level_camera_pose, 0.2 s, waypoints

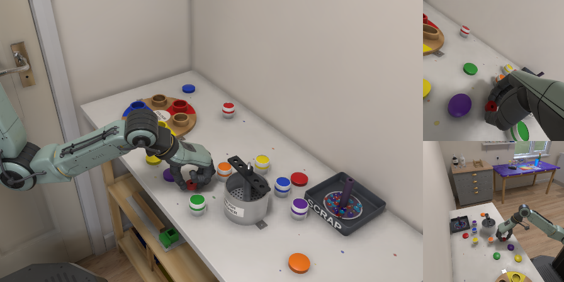R -41 771 809, 0 100 0, 91 0 42, 23, tips 20 35 148, 31 78 149, 8 76 150, -14 49 77. Base. Camera 796, 1 61 79, 100 -2 0
R490693452500600500591500542023t500500500i500500500m500500500r500500500 B500500500

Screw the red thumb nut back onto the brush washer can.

R490686452500600500591500541007t501518495i499491498m499490497r500499498
